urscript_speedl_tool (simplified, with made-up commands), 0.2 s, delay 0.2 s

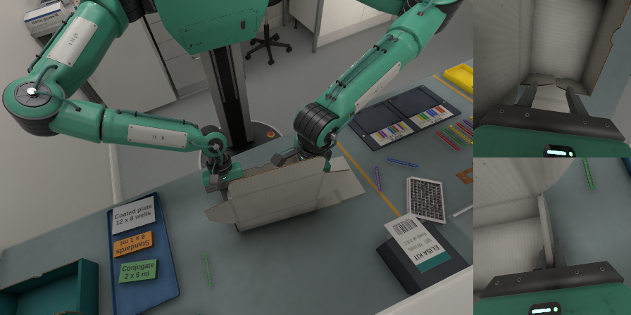R -109 667 298, 12 87 -48, -97 0 -24, 10. L 110 608 340, 1 100 -2, -23 2 97, 59. Base. Camera 689, -12 81 57, 99 14 0

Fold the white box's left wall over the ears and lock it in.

right: speedl(in_tool([0.008, -0.004, -0.013, 0.00, 0.00, 0.00]), a=5)
right: rq_move(198)
left: speedl(in_tool([-0.072, 0.002, -0.043, 0.01, 0.00, -0.49]), a=5)
left: rq_move(200)
set_base([0.000, 0.000, 0.00])
